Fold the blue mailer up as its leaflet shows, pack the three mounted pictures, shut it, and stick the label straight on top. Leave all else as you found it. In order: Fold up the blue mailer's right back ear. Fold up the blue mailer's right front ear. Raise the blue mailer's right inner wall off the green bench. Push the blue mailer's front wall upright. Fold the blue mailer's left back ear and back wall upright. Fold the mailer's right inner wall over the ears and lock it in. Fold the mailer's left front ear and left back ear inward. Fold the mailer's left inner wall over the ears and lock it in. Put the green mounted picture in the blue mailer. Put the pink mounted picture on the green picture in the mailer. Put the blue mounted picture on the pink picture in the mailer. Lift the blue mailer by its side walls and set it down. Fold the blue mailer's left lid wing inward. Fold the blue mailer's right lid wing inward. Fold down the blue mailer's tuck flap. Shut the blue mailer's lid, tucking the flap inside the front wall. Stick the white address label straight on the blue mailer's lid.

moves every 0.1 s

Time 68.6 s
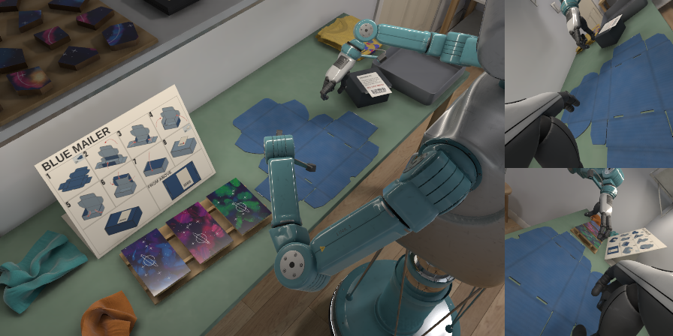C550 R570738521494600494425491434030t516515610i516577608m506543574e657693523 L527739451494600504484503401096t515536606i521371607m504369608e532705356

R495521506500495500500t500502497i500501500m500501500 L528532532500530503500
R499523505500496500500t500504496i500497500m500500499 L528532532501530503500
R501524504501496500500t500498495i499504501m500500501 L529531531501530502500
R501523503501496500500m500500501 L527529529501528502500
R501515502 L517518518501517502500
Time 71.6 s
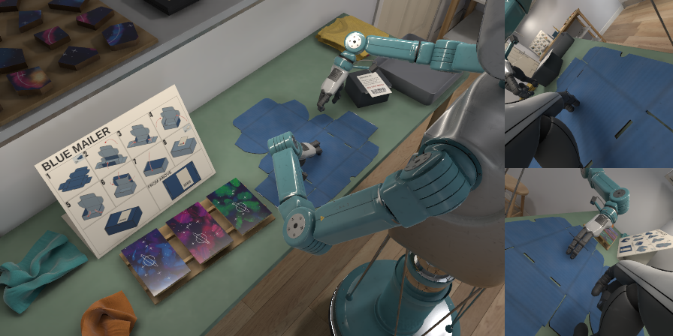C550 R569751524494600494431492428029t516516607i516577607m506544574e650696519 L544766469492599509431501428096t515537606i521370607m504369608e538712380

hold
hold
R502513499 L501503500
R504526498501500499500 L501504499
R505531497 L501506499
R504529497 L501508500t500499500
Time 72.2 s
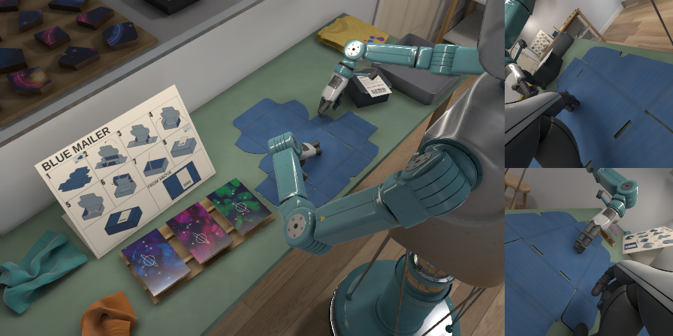C550 R571760523495600495431493428029t516516607i516577607m506544574e650699517 L544766469492599509431501428096t515537606i521370607m504369608e538712380

R501522497 L501509500500500499500m501501501
R497514498 L501510499
R495507497 L501512499
R495503496 L501513499t500498502
R495503495 Lm500502502
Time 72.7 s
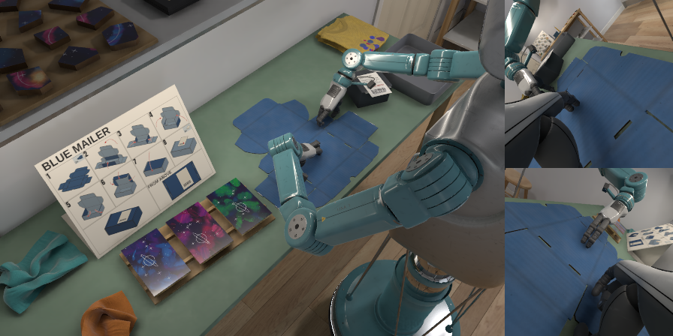C550 R570766521495600495431493428029t516516607i516577607m506544574e647701514 L544766470492599510431502428096t514537605i521370607m504369607e539712380

R495503495 Lt501497503
R496501497495500504500
R498499498490500509500 Lt501497504i500500501
R499498499487499512500 Lm501502503
R499497499488499511500t500502499
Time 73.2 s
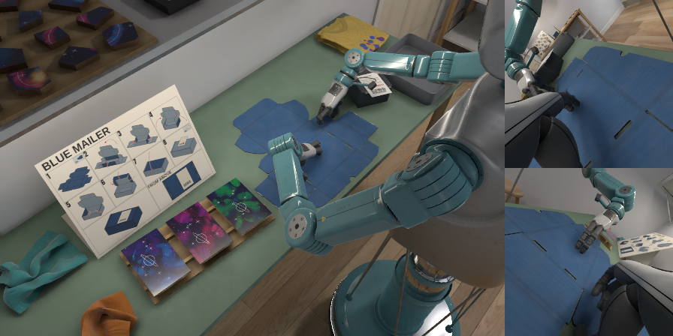C550 R569764521485598485432479429031t516515607i516577607m506544574e648702513 L544766470492599510431502428096t515537605i521370607m504369607e539712380

R498495498492500507500 Lt501496504m501503503
R496491496t500503499 Lt501496504
R495486495 L501513498m500503503
R493483493
R491483491499499500500t500504499
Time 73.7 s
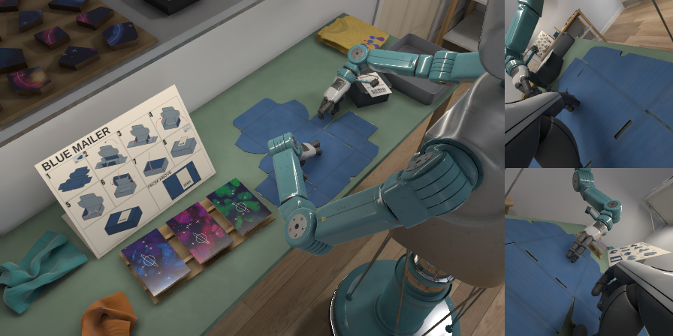C550 R569759520479596479434470431031t516515607i516577607m506544574e650702514 L544766470492599510431502428096t515537605i521370607m504369607e539712380

R489484489 Lt501495505m500504504
R487486489t500503499
R484488488e494496501
R482492487e491496500 Li500500499
R482496487499500501500t498501500
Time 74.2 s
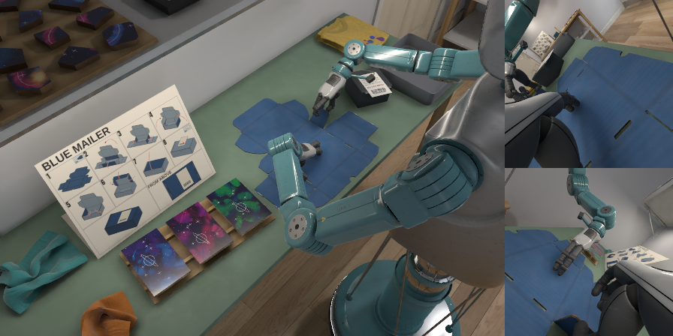C550 R563751514479595479434470431027t517518606i516577607m506544574e648701515 L544766470492599510431502428096t515537605i521370607m504369608e539712380

R484499489497500503500
R485502489494500505500t499500500
R486506489494500505500t499499500 Lm501505503
R486508488496500504500
R486510488498500502500t500499500
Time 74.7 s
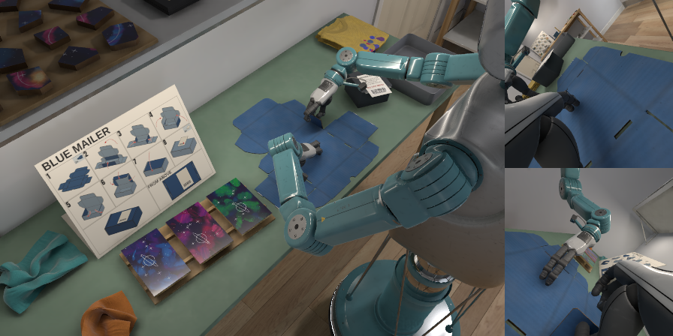C550 R555752508473592472437461433028t515518606i516577607m506544574e642703510 L544766470492599510431502428096t515537605i521370606m504369608e539712380

R487512488t500499500 Li500500501
R489514490
R491514492t501499500 Lm500506504
R494510495
hold
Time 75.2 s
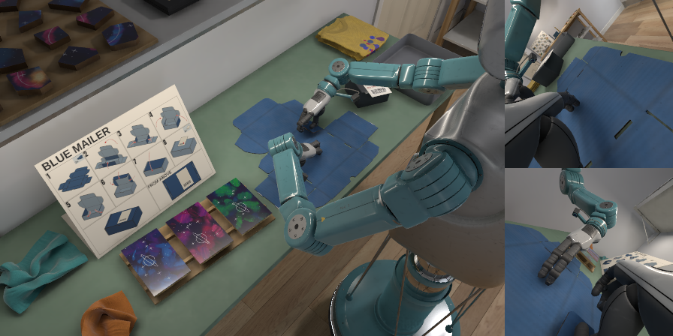C550 R550758502472592471437460434028t516517607i516577607m506544574e636703505 L544766470492599510431502428096t515537605i521370607m504369608e539712380

Rt500499500 Li500501500
hold
R499501501
Lm500507504
R501497503t501505500i501495501
R504491507
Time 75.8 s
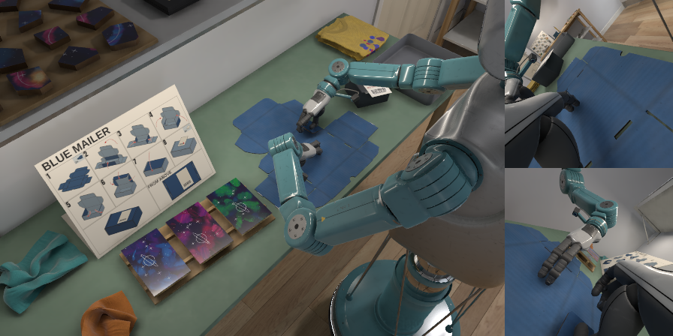C550 R550758503472592471437460434028t516517607i516576607m506544574e636703506 L544766470492599510431502428096t515537605i521370607m504369608e539712380

R507489510502500498500i501495500 Lt501494505
R508490510505500495500t500503500i500495500 Lm501507505
R508494511507500491500i500495500
R508499513508499487500i500495500 Li501501501
R507504514507499485500t501502500i501495500
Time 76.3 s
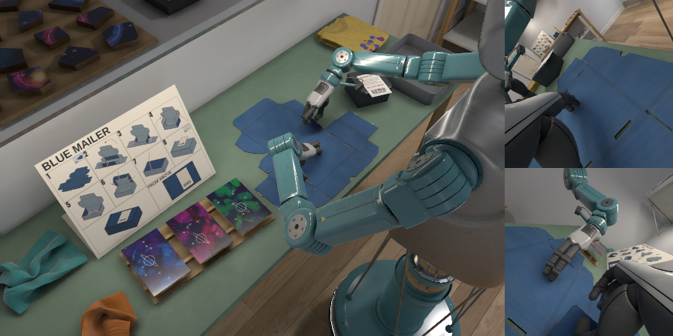C550 R555754509484597480433475430018t516523607i517568608m506544574e640700511 L544766470492599510431502428096t515537605i521370607m504369608e539712380

R506506513505499485500t501504500i501495500
R506507513504499484500t501504500i501495500
R505507514504498484500t500504500i500495500
R504505511503499487500t500504500i500495500 Li500500501m500508505
Rt500504500i500495500
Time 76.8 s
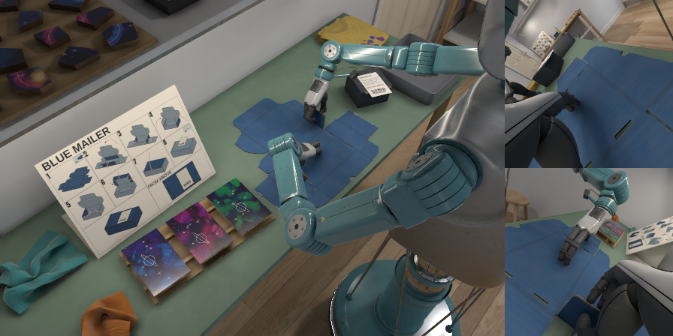C550 R559757515511599488431499428009t517528607i518560608m506544574e628691509 L544766470492599510431502428096t515537605i522370607m504369608e539713380

R500501502501500498500t500504500i501495500
Rt501504500i501495500
Rt500504500i500495500 Li500501500
Rt500500499i500499499
Rt500503497i500497497m500500499
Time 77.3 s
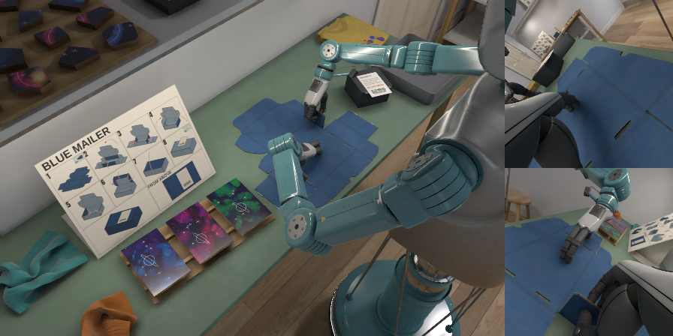C550 R560757516513599489431501428002t518532607i519554608m506544574e627691509 L544766470492599510431502428096t515537605i521370607m504369608e539713380

Rt501509494i502492494m500500497
R500501500502500502500t502516491i503487491
R502499498506500507500i503489493m500500497
R503497496509500511500t502517491i502489494m500500497e542514519
R505497495511500512500m500500497
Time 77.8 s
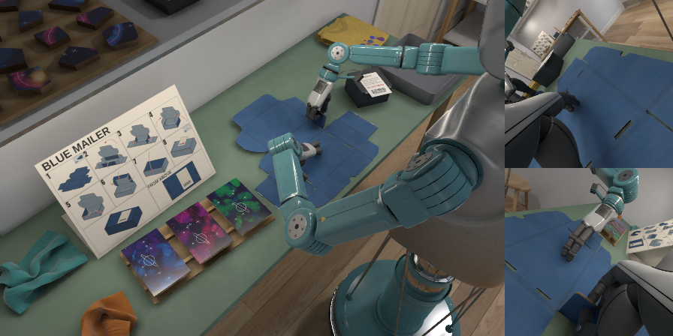C550 R560756515502600500431501428000t518535606i520549605m506545571e638695514 L544766470492599510431502428096t515537605i521370607m504369608e539712380

R506497494511500513500t502518490i503487493m500500497 Lm500508505
R506498493511500513500t502518489i503488492m500500497
R507499493511500513500m500500497 L500513498499500500500t501493506m500509505
R507500493512499513500
R507500492512499513500t502519488i503488491m500500497
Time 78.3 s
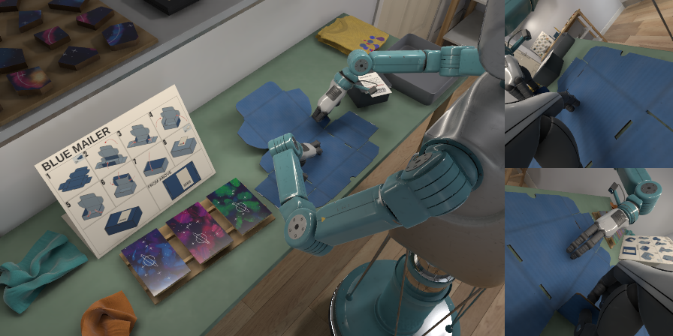C550 R563754513478595522431501428000t518535607i520548606m506546567e656699518 L544766470492599511431502428096t515537605i521370607m505369608e539712380

R507501492512500513500
R508502493512500513500
R508503493511500512500m500500498
R508504492510500511500
R509506491507500507500 Lm499509505
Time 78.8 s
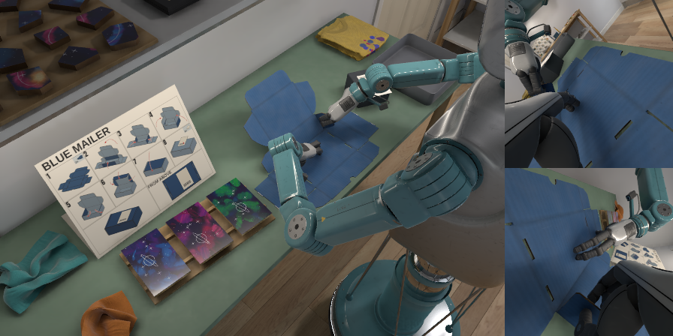C550 R566753510458582540431500428000t517535607i520549606m506546564e670703516 L544766470492599511431502428096t515537605i521370607m505369608e539712380

R511508490504500504500i503487490m500499498
R511510490502500502500
R511512491502500501500
R510515492502500501500 Li499500500
R507515494
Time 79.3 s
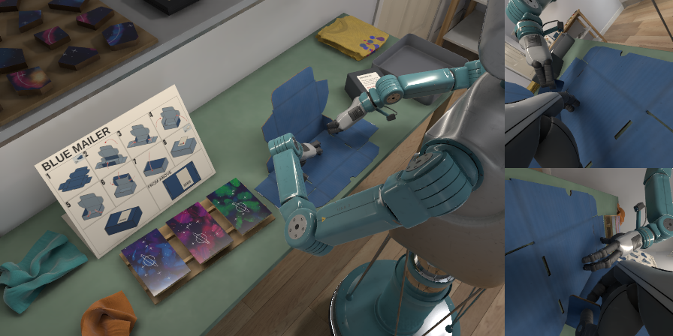C550 R571756505454577544431500428000t516535607i520549607m506545563e677707513 L544766470492599511430502428096t515537605i521370607m504369608e539712380

R501508500
R495501506499500498500
R492498509498500497500 Li501500500m499510505
R490497510498500496500
R489497511498500497500
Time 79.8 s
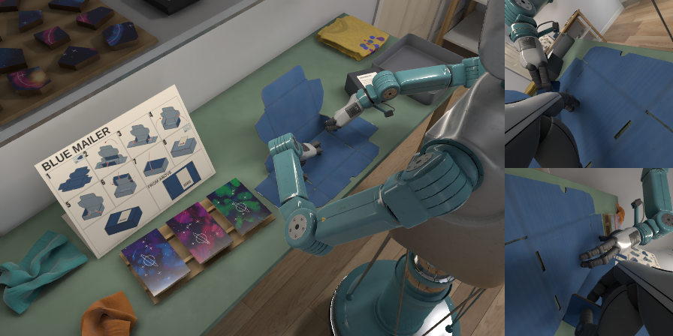C550 R568754507457580542431500428000t517535607i520549607m506545562e675706515 L544766470492599511430502428096t515537605i521370607m504369608e539712380

R490497510498500497500 Lm500510505
R494499507t502517489i503486488
L500513498
hold
hold
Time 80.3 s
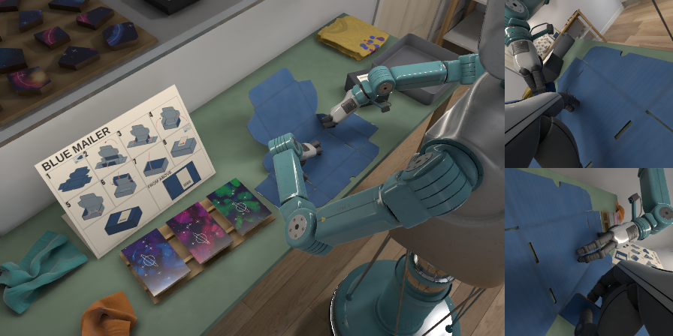C550 R567754509458581541431501428000t518535607i520549607m506545562e672704516 L544766470492599511431502428096t515537605i521370607m504369608e539712380

R498501501
Rt502516491i503487489 Lt502492506
Rt501508496i501493495
R499501501t500499500i500499500 Lm499510505
R500500501i500501500
R500500502t500498500i500502501
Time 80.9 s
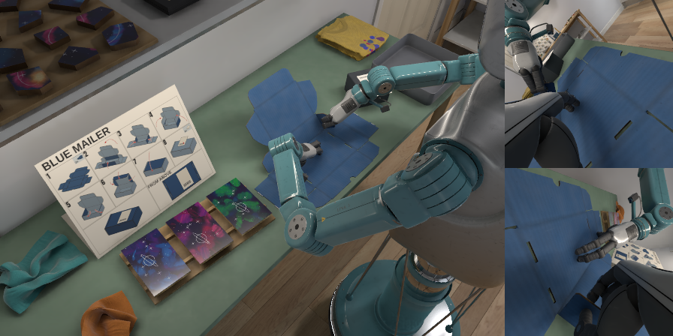C550 R566753509458581541431501428000t517534607i520549607m506545562e672704516 L544766470492599511430502428096t515537605i521370607m504369608e539712380

R501497501t500498500i500503501
R502491500t500496500i499503500
R503486499t500492501i498512500m500499505 Lt502492507
R504485499t499489500i497517500m500499506 Li500501500
R506489498496500497500t498487501i498519500m500500506
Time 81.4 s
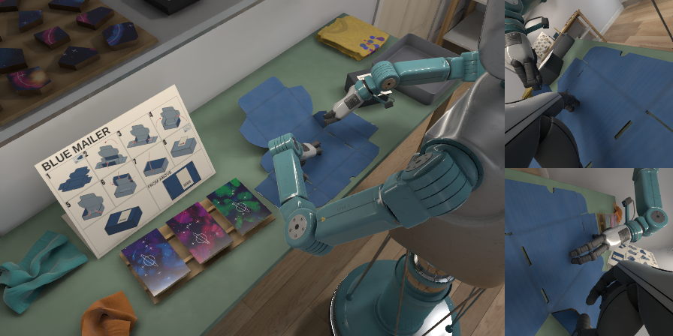C550 R568748509458581541431501428013t517525607i518562608m506544566e674702517 L544766470492599511430502428096t515537605i521370607m504370608e539712380

R509494495491500493500t498488503i498515500m500500506
R511497493488500489500t499493501i499509500m500500505
R511498493487499488500t499499499m500499504
R511498493486499488500 Li500500501
R512498493486500488500t501501499
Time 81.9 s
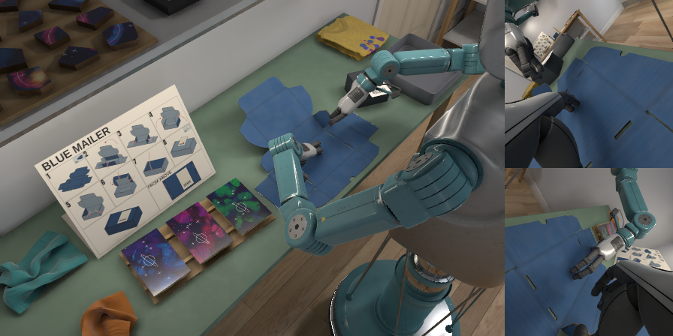C550 R575746504473594522431498427029t515516608i516577608m506543573e673698521 L545766470492599511430502428096t515537605i521370607m504370608e539712380

R512498493486500488500t501501499m500500501
R511498493486500489500
R513500492487499489500 Lm500510506
R516503492489499490500
R524509492492500493500
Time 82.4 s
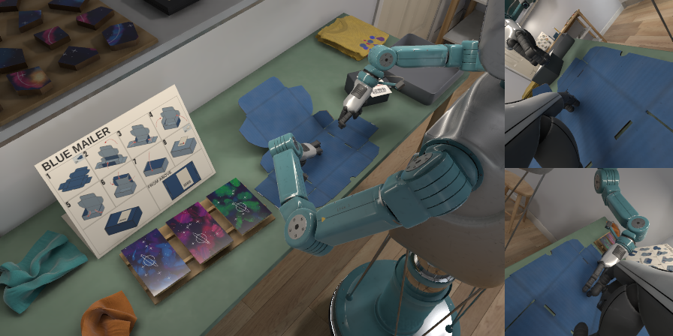C550 R583745498493600499431494428028t516517607i516577608m506543574e672696522 L544766470492599511430502428096t515537605i521370607m504369608e539712380

R534518491
R538524490
R533527491
R525531493
R518534495
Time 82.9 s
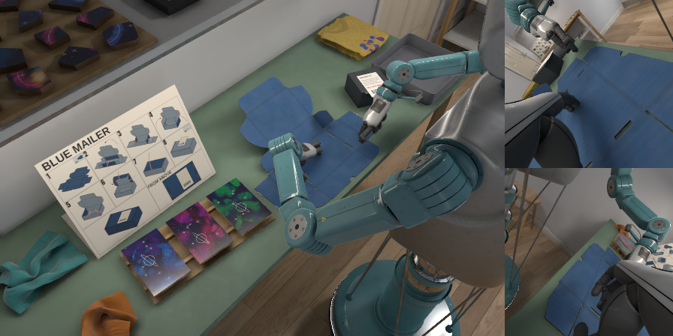C550 R600758493495600495431493428028t516517607i516577608m506543574e687698519 L544766470492599511430502428096t515537605i521370607m504369608e539712380

R510529496 Lt502491507
R502519497
R496509497
R495504496
R494503495 Li501500500
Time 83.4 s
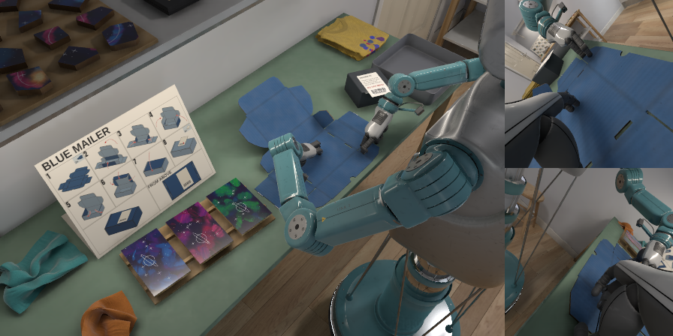C550 R602766491495600496431493428028t516517607i516577608m506543574e687701516 L544766470492599511430502428096t515537605i521370607m504369608e539712380

R494503495i500501500 Lm500510505
R496501496496500503500
R497500497491499507500
R498499498488499510500e509501497
R499498499487500511500 Li500500499
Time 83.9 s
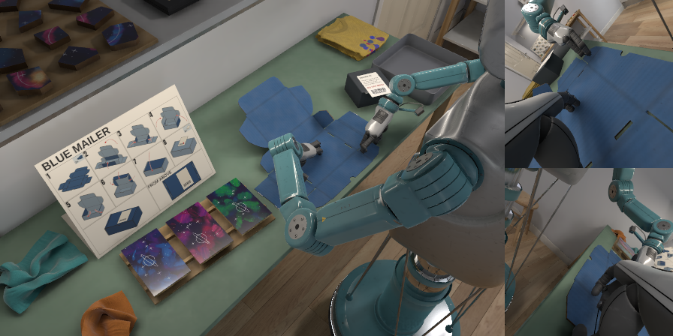C550 R601765490487598487432481429031t517515607i516578608m506543574e689701516 L544766470492599511430503428096t515537605i522370607m504370608e539713380

R498496498490500509500
R497493497495500505500t499503499
R495488496
R494484494t499504498
R492483492 Li500500501m499510505
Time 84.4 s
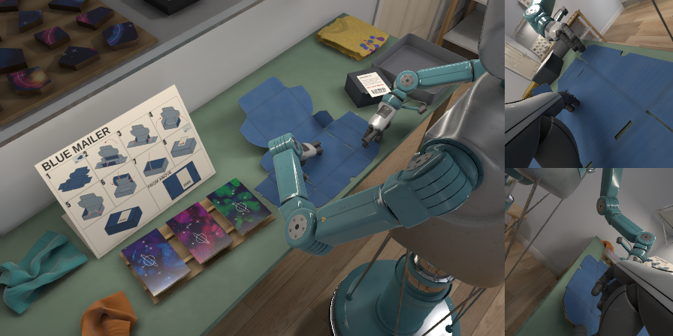C550 R601760489479596479434471431031t516514608i516578608m506543574e692700515 L544766470492599511430503428096t515537605i522370606m504370608e539713380

R489482490
R488484489t499503499
R487487487
R486491486
R485494485
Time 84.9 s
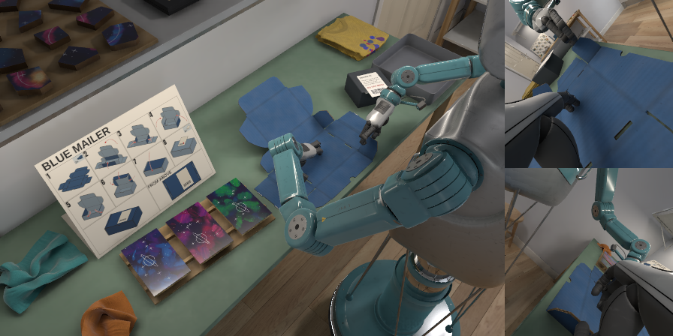C550 R596751484479595479434470431027t516519606i516578608m506543574e689699517 L544766470492599511430502428096t515537605i521370607m504370608e539713380

R484497486497500502500
R486501487495500504500 Li499501500
R487506487494500505500t500499500
R487508487495500505500
R486509488497500503500t500498501
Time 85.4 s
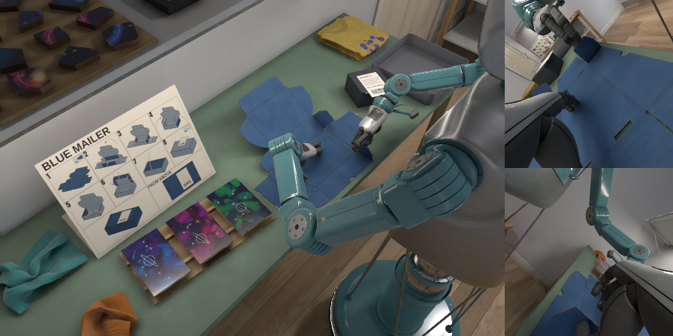C550 R588752476473592472436461434027t515518606i516578608m506543574e684705513 L544766470492599511430502428096t515537605i521370607m504370608e539713380

R487510488 Lt503491508
R488512489 Li500500501
R489514490t500499500
R492512494
R497506498e497501500 Lt503490507i501501500
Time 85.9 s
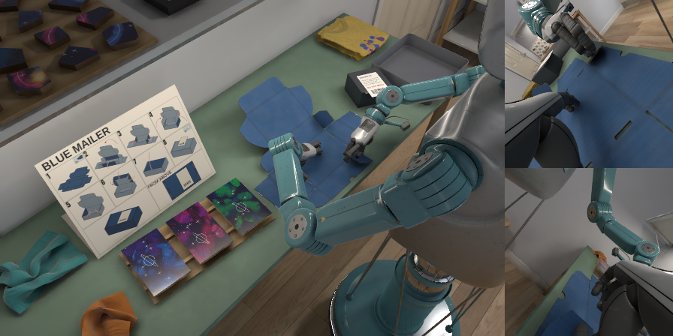C550 R583758471472592471437460434029t516516607i516578608m506543574e678710510 L544766470492599511430502428096t515537605i521370607m504370608e539712380

R499502500e499498502
hold
Rt501500500
hold
R499501501
Li500500501
R498501501
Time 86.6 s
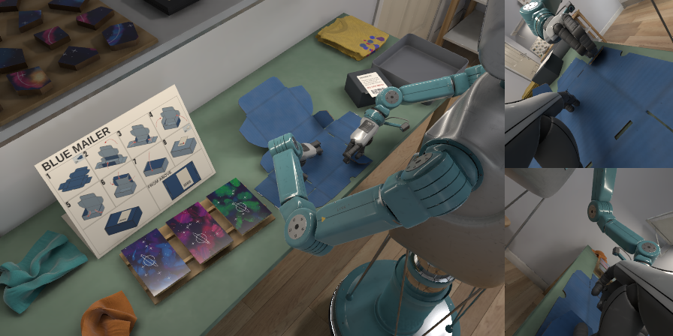C550 R583758470472592471437460434029t516516607i516578608m506543574e678710510 L544766470492599511430502428096t515537605i521370607m504370608e539712380

Lm500510506
R499501501
hold
R500500502t500503500i500497500
R503494505t500505500i500495500
R507488509501500499500 Lt502490508
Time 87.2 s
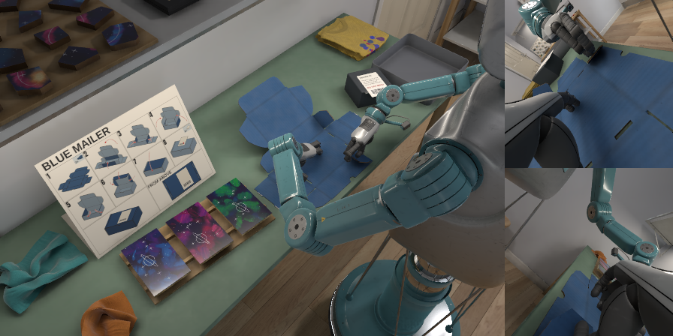C550 R583756472472592471436460434024t516520607i516574608m506543574e679709511 L544766470492599511430503428096t515537605i521370607m504370608e539712380

R509488511505500495500t501504500i501495500 Li500501500
R509492511509500493500i501495500 Lm499510505
R508497510512501496500t500502500i500495500 Li500501500
R507501508514502500500i500495500
R506502506515502503500t500503500i500495500
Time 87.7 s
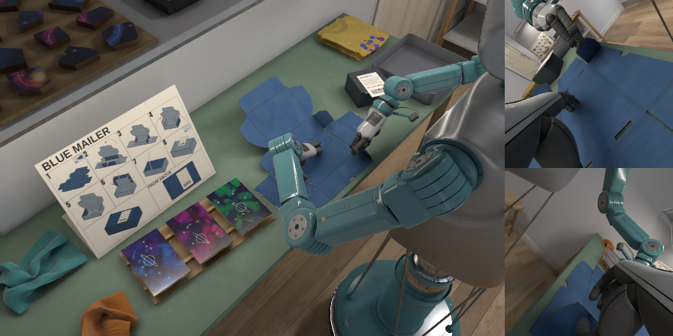C550 R589754477477597491433478429017t517523607i517567608m506543574e682703516 L544766470492599511430503428096t515537605i521370607m504370608e539712380

R506503506516502505500t501503500i501495500
R506503505516502506500t501504500i501495500
R506504505516502506500t501504500i501495500
R505504506516502506500t500504500i500495500
R505504506516502506500t500504499i500495500
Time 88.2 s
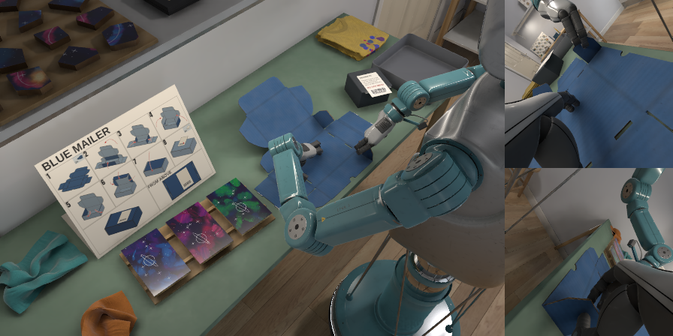C550 R592755481467592521432492427007t518529607i518559608m506543574e689703514 L544766470492599511430503428096t515537605i521370607m504370608e539712380

R505504506517502506500t500504499i500495500
R504504505515502506500t500504500i501495500
R502502503509501503500t500504500i501495500
Rt500499500i500499500
R499501501t501503498i501497498m500500499
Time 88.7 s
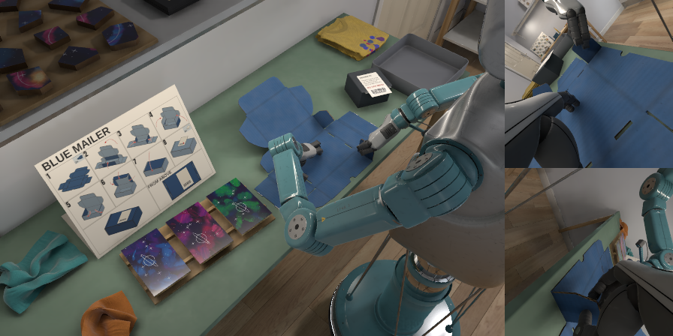C550 R593756483462585537431501428001t517533606i519554608m506544574e693706509 L544766470492599511430503428096t515537605i521370607m504370608e539712380

R499501502499500499500t501509495i501492494m500500497
R497500504495500495500t502516491i503487490
R494498505490500490500m500500497 Lt503489508
R492497506488500487500t502517491i503488493m500500497 Li500500501
R491497507487500487500m500500497
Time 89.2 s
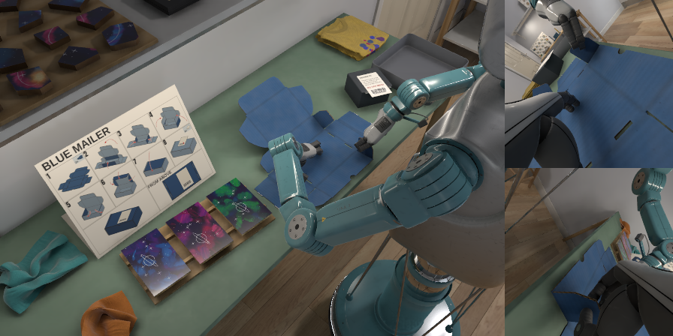C550 R592755484475594525431501428000t518535606i520549606m506545571e687704514 L544766470492599511430502428096t515537605i521370607m504370608e539712380

R491498507487501487500m500500497
R491499508487500487500t502517490m500500497 Li500501501m500509505
R491499508487500487500i503488491m500500497
R491499509488500487500 Lm502509505
R490500509488500487500m500500497 Lt503490508i501501501
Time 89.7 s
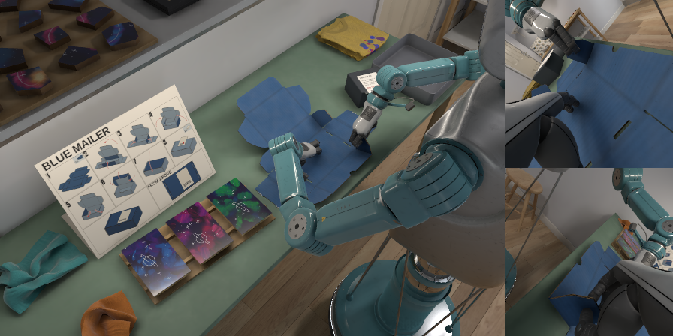C550 R590755486498600503431501428000t518535606i520550606m506545567e676701518 L544766470492599511431502428096t515537605i520370607m502369608e539712380

R490501509487500487500 Li502502501
R491502509487500486500 Lm503510505
R491503509488500487500m500500497 Li502502500
R489505510490501489500 Lm504510505
R487507512491501490500
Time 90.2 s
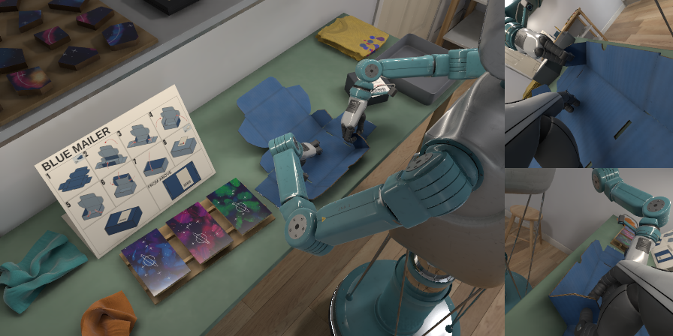C550 R586755490520596481430500428000t518535606i520550606m507545563e663701518 L544766470492599511431502427096t515537605i522371607m503369608e539712380

R487510512491500491500
R488512512492500491500 Lm504510505
R489514511492500491500 Lt502490508i500500501
R492513508494500493500 Lm504510505
R498506501499500499500
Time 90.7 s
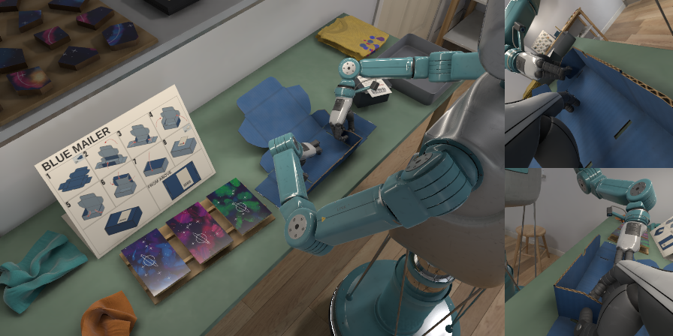C550 R582759494533589469431500428000t518535606i520550606m506545562e648701514 L544766470492599511431502427096t515537605i522370607m503369608e539713380

R504498496505500504500 Lm504510505
R508495493507500507500
R509495492507500508500
R509495491507500508500 Lm505510505
R509496492507500507500 Li499500501
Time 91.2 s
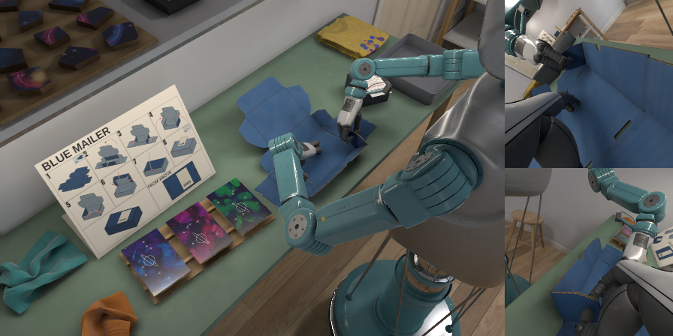C550 R586755490521596481431501428000t517536606i520550607m507545562e659701517 L544766470492599511431502427096t515537605i522370607m504369608e539713380

R506498495e514497505
R502500498i503487490 Li499501500
hold
hold
Rt502512494i502490493
R500500501t501503498i501497498
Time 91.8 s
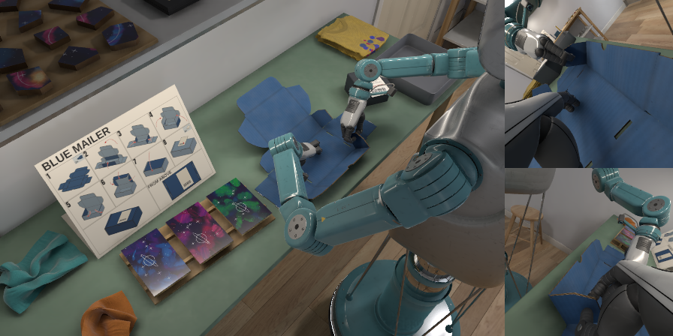C550 R587755489519597483431501428000t517536606i520550607m507545562e662701518 L544766470492599511432502427096t515537605i521370607m504369608e539713380

Rt500499500i500501500
R499499501t500498500 Lt501489508
R498493503t499497500i499502500
R497488504t500497500i500503500 Li499500500
R497486505t500494500i499508500m500499502
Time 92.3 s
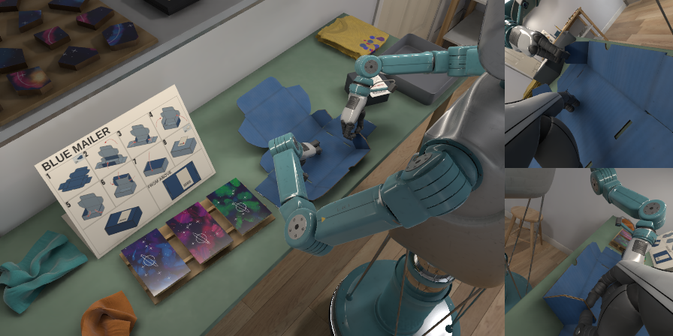C550 R586751490519597483431501428002t517532606i519553607m507545562e662700519 L544766470492599511432502427096t515537605i521370607m504369608e539713380

R498485506500500501500t500490501i498515501m500498507
R502484512503500506500t499487502i497518501m500498507
R506485517506500512500t498486504i497518500m500499507
R509485520508499515500t499491502m500501505
R510487522508499515500t498497499m500501504 Li500500501
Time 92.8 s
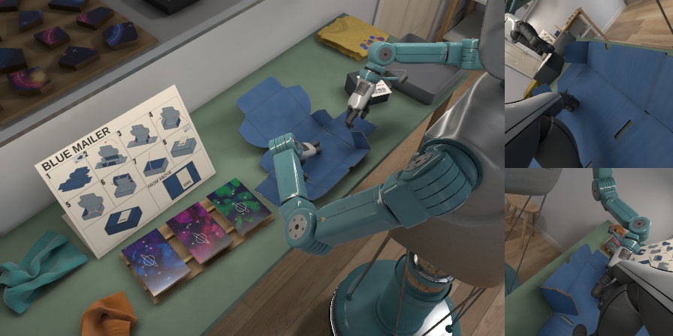C550 R589743499501600493432495427030t516515609i516576607m507543572e671696522 L544766470492599511432502427096t515537605i521370607m504369608e539713380

R513499529507499512500t500501498 Lt501490508
R517511535507500509500 Lm504511505
R519519537506500507500t501501499
R519522535506500506500
R513528526504500504500 Li501501500
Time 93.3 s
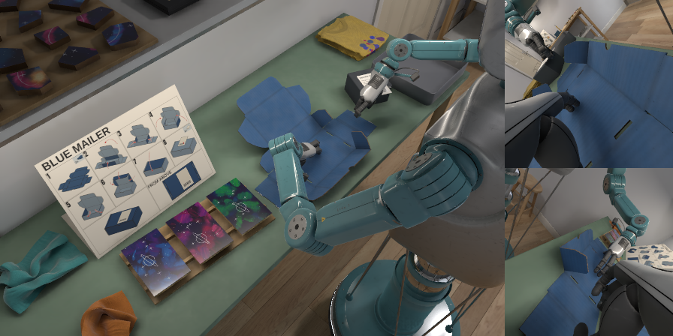C550 R598750516486599504433494426029t516517607i516577607m507544574e686693522 L544766470492599511432502427096t515537605i521370607m504370608e539713380

R507533517m500500501
R503536512
R503534510
R500525505 Lm504510505
R497515500e495503499
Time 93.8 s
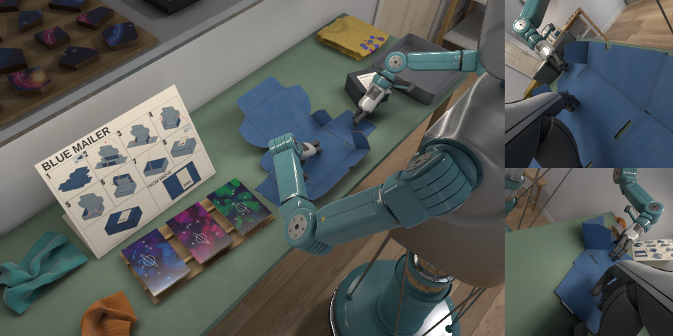C550 R599766521485599504433493426029t516517607i516577607m506544575e685699519 L544766470492599511432502427096t515537605i521370607m504370608e539713380

R496507496
R496503495
R494503494
R494502494499500501500i500501501
R497501496495499504500
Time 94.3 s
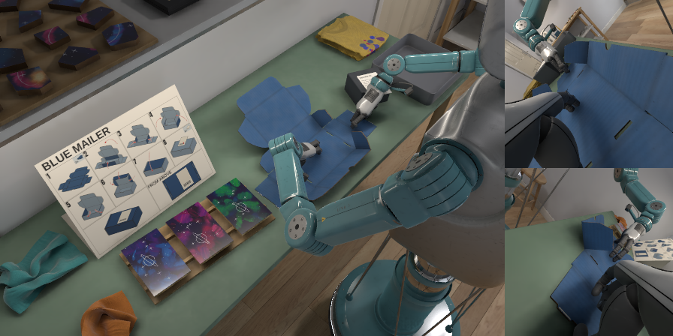C550 R597766519484599504433492426030t516515607i516577607m506544575e683699519 L544766470492599511432502427096t515537605i521370607m504370608e539713380

R499499498490498508500
R499498498487497510500
R499498498487497511500
R499498498 Lt502489508
R498499497497499503500t501502500
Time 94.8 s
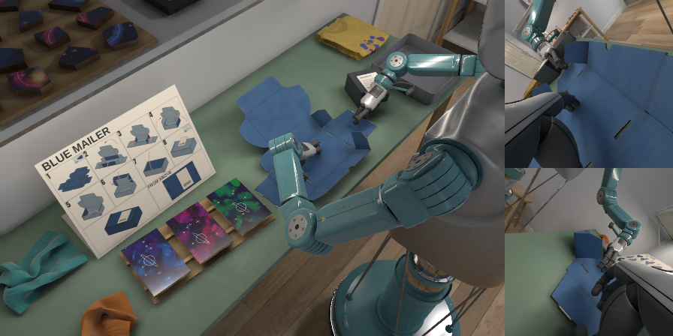C550 R598764519470595488438471427031t516515607i516578608m506544575e684702516 L544766470492599511432502427096t515537605i521370607m504370608e539713380

R497498497498500501500t501502499
R497497496t500503499
R497496496 Li501500500
R496495496 Li500499500
R496494496t500504498 Lt501489508m503509505
